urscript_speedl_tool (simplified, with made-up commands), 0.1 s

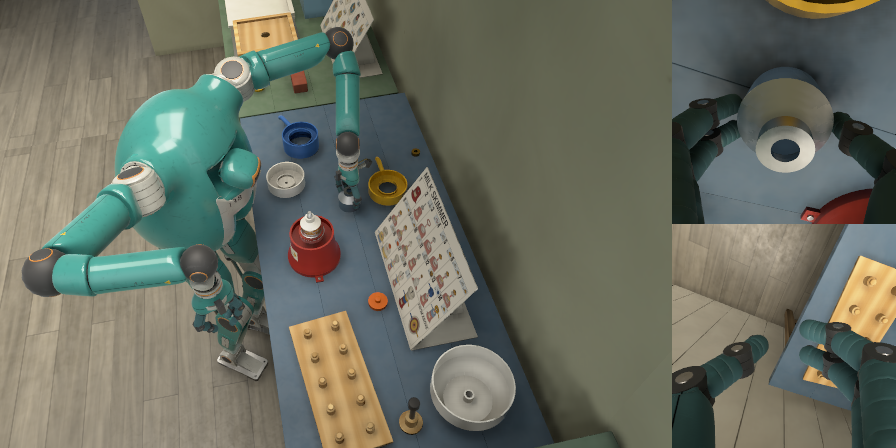R -302 1148 651, 0 100 1, 80 0 60, 24, tips 0 -21 145, 12 20 146, -12 20 146. L -13 1432 1270, 0 100 0, 45 0 -89, 67, tips 0 44 145, 12 -40 147, -12 -40 147. Base. Camera 1470, -3 78 63, 100 4 0

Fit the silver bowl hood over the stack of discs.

right: speedl(in_tool([0.000, 0.000, 0.000, 0.00, 0.00, 0.00]), a=5)
right: rq_move(206)
right: set_thumb([0.000, 0.000, 0.000])
right: set_index([0.000, 0.000, 0.000])
right: set_middle([0.000, 0.000, 0.000])
left: speedl(in_tool([-0.003, 0.003, -0.099, 0.00, 0.00, 0.00]), a=5)
left: rq_move(154)
left: set_thumb([0.000, -0.023, -0.010])
left: set_index([0.000, 0.024, -0.005])
left: set_middle([0.000, 0.024, -0.005])
set_base([0.000, 0.000, 0.00])
